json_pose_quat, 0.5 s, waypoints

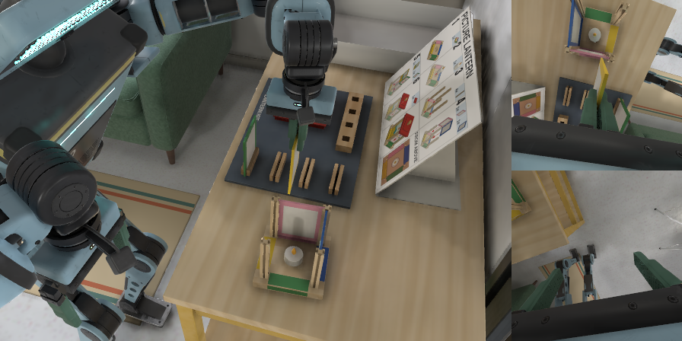R 365 -257 292, 0 0 -100, 0 -100 0, 110. L 515 138 252, 0 -5 -100, -99 -16 0, 3. Base. Camera 695 -487 904, -26 61 -75, 92 39 0
{"right": {"position": [0.365, -0.257, 0.292], "rotation": [0.000, 1.000, 0.000, 0.000], "gripper": 0.110}, "left": {"position": [0.515, 0.138, 0.252], "rotation": [0.017, 0.761, -0.649, 0.016], "gripper": 0.003}, "base": [0.000, 0.000, 0.000]}

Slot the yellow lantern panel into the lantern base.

{"left": {"position": [0.521, 0.049, 0.272], "rotation": [0.029, 0.770, -0.637, 0.026], "gripper": 0.000}}
